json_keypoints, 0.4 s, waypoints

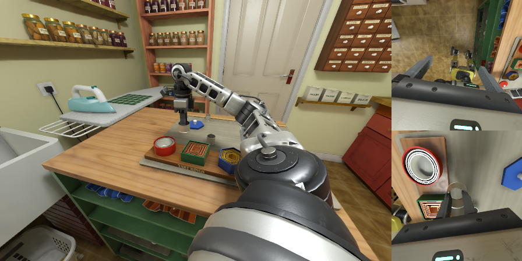R 393 -493 126, -1 1 -100, 41 -91 -1, 25. L 366 169 456, 0 0 -100, 0 -100 0, 110. Base. Head -59 30. Camera 86 -78 386, 44 -75 -49, -86 -51 0
{"right": {"points": [393.7, -494.7, 246.1, 383.9, -472.7, 126.4, 402.2, -513.8, 125.8]}, "left": {"points": [365.7, 169.5, 576.0, 366.1, 104.4, 456.1, 365.9, 234.4, 456.0]}, "base": [0.0, 0.0, 0.000], "head": [-1.034, 0.517]}

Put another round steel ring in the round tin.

{"right": {"points": [424.8, -408.5, 246.6, 415.1, -385.9, 126.9, 433.9, -428.2, 126.4]}, "left": {"points": [365.1, 170.6, 576.2, 365.4, 105.4, 456.3, 365.2, 235.4, 456.1]}, "head": [-1.033, 0.517]}
